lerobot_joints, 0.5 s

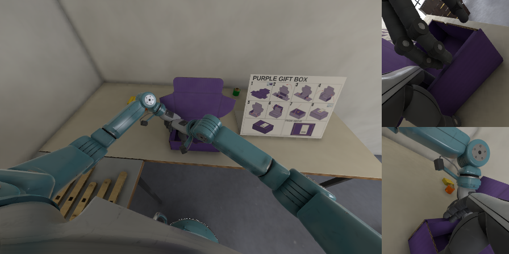R joints 56 0 -69 87 34 -57 23, 451 180 865, 2 22 -98, 57 80 19, 81, tips 15 0 125, 21 94 125, 3 97 127. L joints 41 33 -27 80 69 -75 -65, 542 235 800, 14 5 -99, -22 97 1, 31, tips 16 -23 124, 21 -70 126, 4 -70 126. Torso joints 284. Base. Head 17 50. Camera 151 23 1334, 61 19 -77, 30 -96 0
{"right_j1.pos": 56.3, "right_j2.pos": -0.2, "right_j3.pos": -69.0, "right_j4.pos": 87.4, "right_j5.pos": 34.2, "right_j6.pos": -56.6, "right_j7.pos": 22.7, "right_grip.pos": 84, "right_thumb_x.pos": 15.4, "right_thumb_y.pos": -0.4, "right_thumb_z.pos": 124.5, "right_index_x.pos": 20.9, "right_index_y.pos": 94.2, "right_index_z.pos": 125.4, "right_middle_x.pos": 3.2, "right_middle_y.pos": 97.2, "right_middle_z.pos": 126.8, "left_j1.pos": 40.9, "left_j2.pos": 32.7, "left_j3.pos": -26.8, "left_j4.pos": 80.2, "left_j5.pos": 69.3, "left_j6.pos": -74.6, "left_j7.pos": -65.1, "left_grip.pos": 33, "left_thumb_x.pos": 15.6, "left_thumb_y.pos": -23.3, "left_thumb_z.pos": 124.2, "left_index_x.pos": 21.1, "left_index_y.pos": -69.6, "left_index_z.pos": 125.7, "left_middle_x.pos": 3.8, "left_middle_y.pos": -69.7, "left_middle_z.pos": 125.5, "t1.pos": 283.7, "forward.pos": 0.0, "left.pos": 0.0, "turn_left.pos": 0.0, "pan.pos": 17.2, "tilt.pos": 50.0}

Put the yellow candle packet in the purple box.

{"right_j1.pos": 58.8, "right_j2.pos": 6.5, "right_j3.pos": -65.3, "right_j4.pos": 95.7, "right_j5.pos": 40.2, "right_j6.pos": -62.2, "right_j7.pos": 21.5, "right_grip.pos": 84, "right_thumb_x.pos": 15.9, "right_thumb_y.pos": -0.9, "right_thumb_z.pos": 124.5, "right_index_x.pos": 20.9, "right_index_y.pos": 93.7, "right_index_z.pos": 125.3, "right_middle_x.pos": 3.8, "right_middle_y.pos": 94.8, "right_middle_z.pos": 125.8, "left_j1.pos": 40.9, "left_j2.pos": 32.7, "left_j3.pos": -26.8, "left_j4.pos": 80.1, "left_j5.pos": 69.4, "left_j6.pos": -74.6, "left_j7.pos": -65.2, "left_grip.pos": 33, "left_thumb_x.pos": 15.4, "left_thumb_y.pos": -22.8, "left_thumb_z.pos": 124.3, "left_index_x.pos": 21.2, "left_index_y.pos": -70.2, "left_index_z.pos": 125.7, "left_middle_x.pos": 3.7, "left_middle_y.pos": -70.2, "left_middle_z.pos": 125.6, "t1.pos": 284.0, "forward.pos": -0.1, "left.pos": 0.0, "turn_left.pos": 0.0, "pan.pos": 17.2, "tilt.pos": 50.0}
